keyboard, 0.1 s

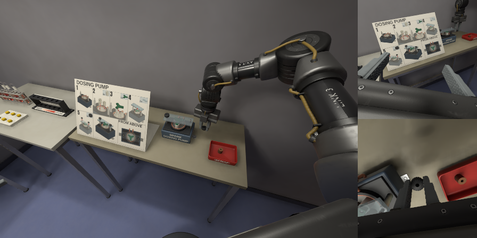R 129 524 479, 0 100 0, 88 0 -47, 24. L -549 384 190, 59 15 79, 73 34 -60, 110. Head -14 44. Camera 1467, 0 70 72, 100 0 0

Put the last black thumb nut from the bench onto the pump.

R> a1 r4 q4 x11
